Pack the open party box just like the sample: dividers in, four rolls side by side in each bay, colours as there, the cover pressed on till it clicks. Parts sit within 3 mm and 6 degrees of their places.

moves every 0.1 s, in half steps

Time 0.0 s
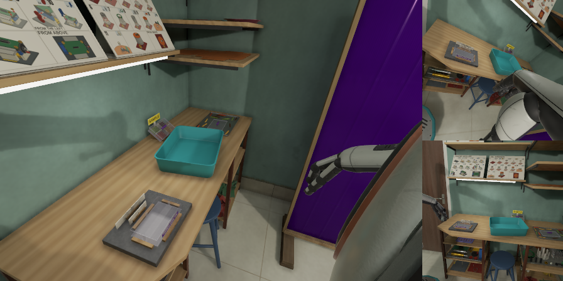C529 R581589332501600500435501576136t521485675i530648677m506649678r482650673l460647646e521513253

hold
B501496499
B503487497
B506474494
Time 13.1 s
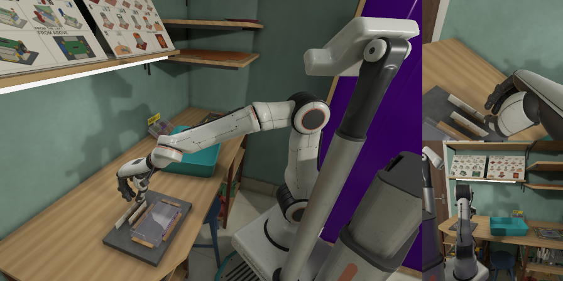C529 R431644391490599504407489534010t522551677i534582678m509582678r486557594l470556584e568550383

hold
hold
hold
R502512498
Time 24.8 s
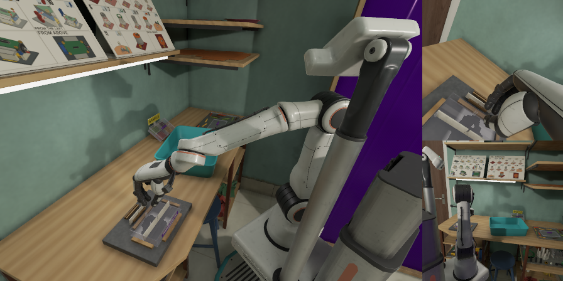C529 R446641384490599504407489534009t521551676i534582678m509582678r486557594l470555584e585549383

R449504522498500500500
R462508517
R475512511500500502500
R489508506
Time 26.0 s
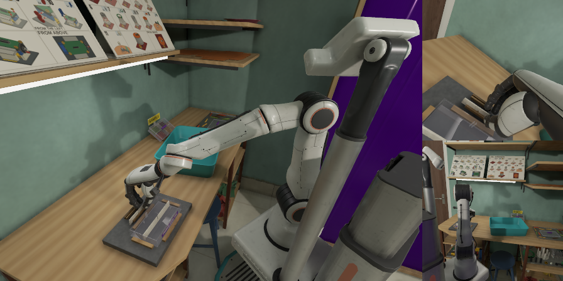C529 R438649388490599504406490534009t521552676i534582678m509582678r486557594l470555584e573550383

R502506500500502502500
hold
R502500500500500500500t501498501
hold
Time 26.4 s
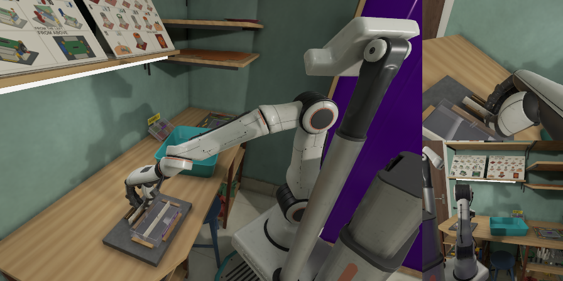C529 R438650388490599503407489534009t521552676i534582678m509582678r486557594l470555584e573550383

Rt500501500i500497500m500498500
Rt500505500i500495500m500496500
Ri500495500m500496500
Rt500504500i500494500m500496500
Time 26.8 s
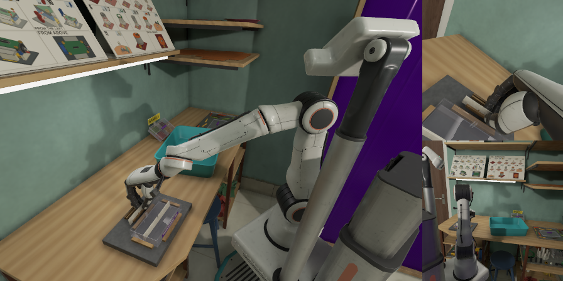C529 R438650388490599503407489534001t521555677i534577678m509578678r486557594l470555584e573550383

Rt500499500m500496500
Ri500500499m500495500
R502500500t501511497i499495498m500497498r500500499l500500499
Rt502521493i498492497m500495496r500500496l501500496
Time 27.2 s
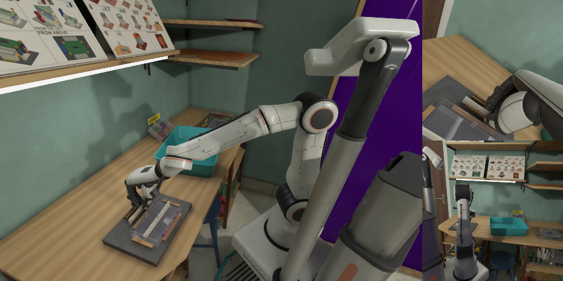C529 R438650388490599503407489534000t521556677i534575678m509576677r486557593l470555584e573550383

R502500500t503527490i497488496m499492495l501501496
Rm499490495r500500496l501501496
Ri497487495r500500496l501501496
R502498502r500501496
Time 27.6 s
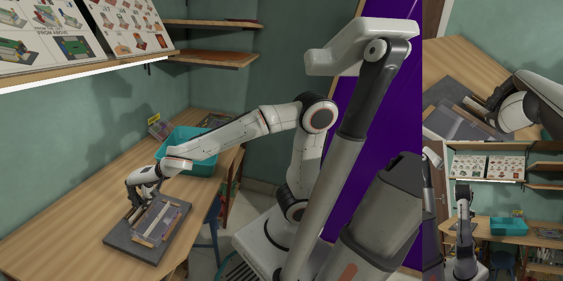C529 R438650388490599503407489534000t522557676i535575678m509575677r486557587l470557578e573550383

R502486500r500501496l500501497
R502472500i496488495r500501496l500501497
R505464497
R509464494500498500500r500501497l500501497
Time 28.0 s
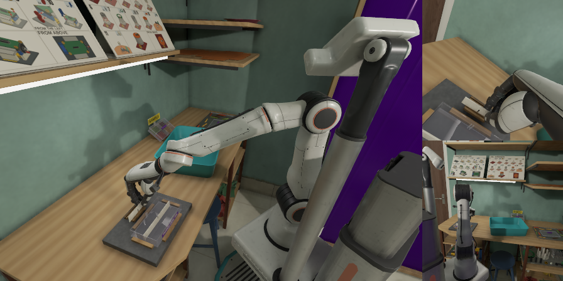C529 R439644387490599504407489534000t521557676i534575678m509576677r486558583l470558575e575549383

R512470492500484500500
R514478491498470500500r499502498l500501498
R514486493498466500500
R509490496498466500500
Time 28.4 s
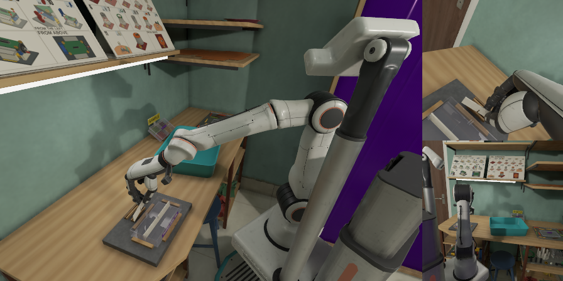C529 R441640385489599502402489514000t521557676i534575678m509576677r486559581l469559572e580549383

R509494498498466500500r500502498
R509496498498468500500
R509496496498468500500
R507496497498466500500
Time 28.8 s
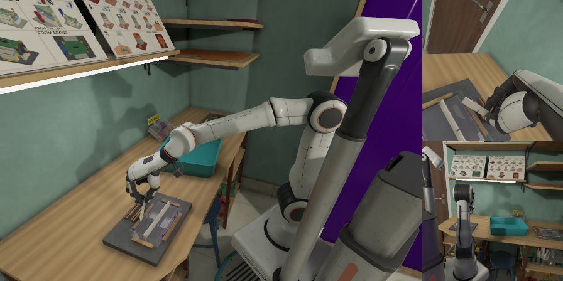C529 R443639384490600499401490489000t521557676i534575678m509576677r486561579l469559572e580549383

R507498495498462500500
R509498496498460500500
R509498496498458500500
R509498496496454499500
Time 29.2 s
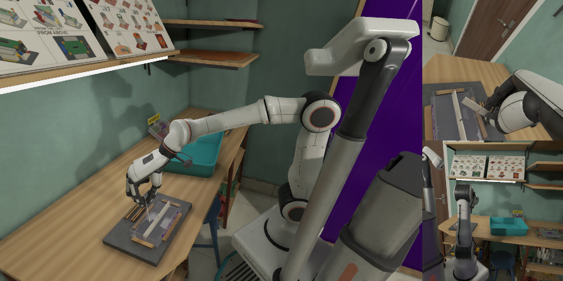C529 R444639383491600497410490459000t521557676i534575678m509576677r486561579l469559572e576549384

R509500496496452499500
R509500496498452500500
R509500494498452500500
R509500494496452497500
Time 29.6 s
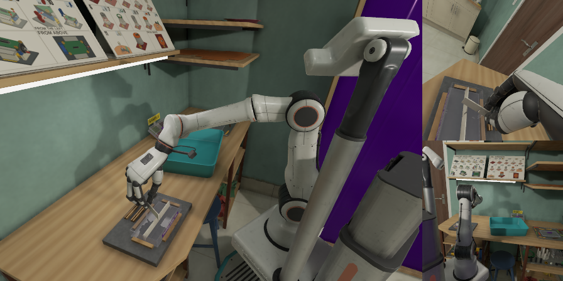C529 R446639381492599493431490429000t521557676i534575678m509576677r486561579l469559572e568550387

R511500494498452498500
R511500494498452498500
R512504492498456498500
R514508491499462496500
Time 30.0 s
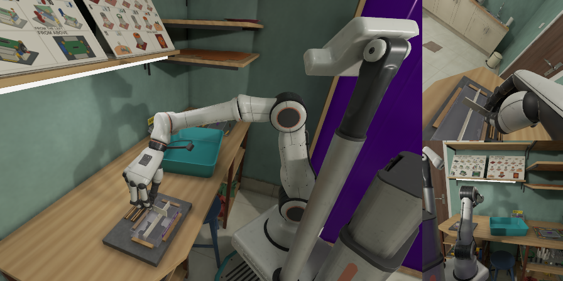C529 R448639379495600492459490409000t521557676i534575678m509576677r486561579l469559572e558553390

R512506492498476498500
R507502497498490498500
hold
hold
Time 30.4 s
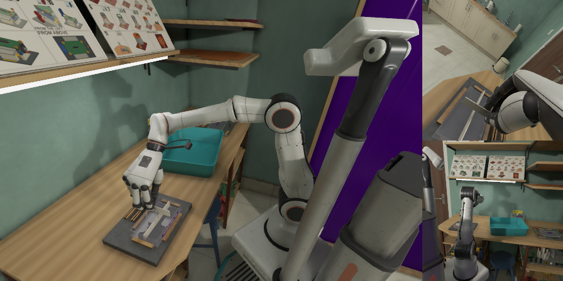C529 R450640378497600491466491407000t521557676i534575678m509576677r486561579l469559572e555554391

hold
R506502499500506500500
R508504500500510500500
hold
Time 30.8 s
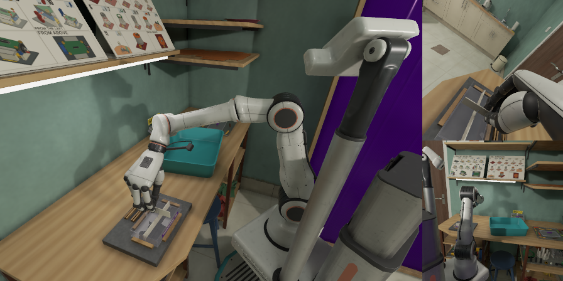C529 R450641378497600491462491408000t521557676i534575678m509576677r486561579l469559572e556553390

R504498499
hold
hold
R500500500
R500500498
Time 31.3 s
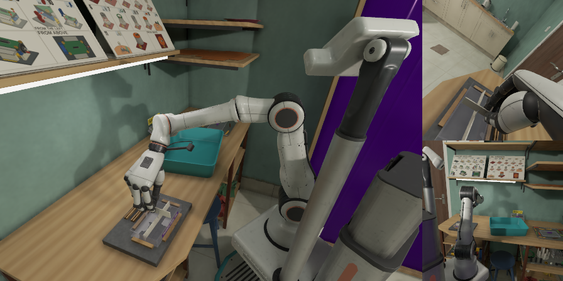C529 R450641378497600491461491408000t521557676i534575678m509576677r486561579l469559572e556553390

R501502496
R501504496
R500504498
R500502498
